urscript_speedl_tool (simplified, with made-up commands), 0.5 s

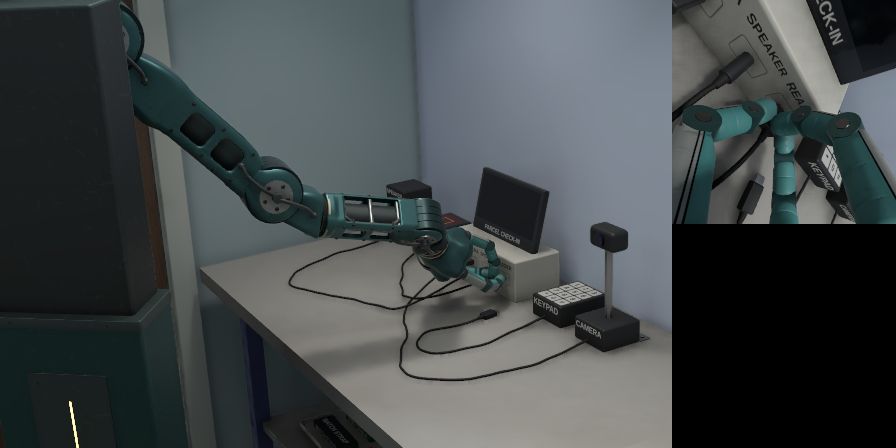R 232 745 1862, 76 52 38, 62 -43 -66, 6, tips 0 -16 151, -3 -1 142, -13 8 151. Base. Camera 799, -2 32 95, 100 7 0

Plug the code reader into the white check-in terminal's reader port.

speedl(in_tool([0.008, 0.004, 0.011, 0.00, 0.00, 0.00]), a=5)
rq_move(243)
set_thumb([0.000, 0.007, -0.006])
set_index([-0.006, -0.003, -0.007])
set_middle([0.008, -0.004, -0.008])
set_base([0.000, 0.000, 0.000])
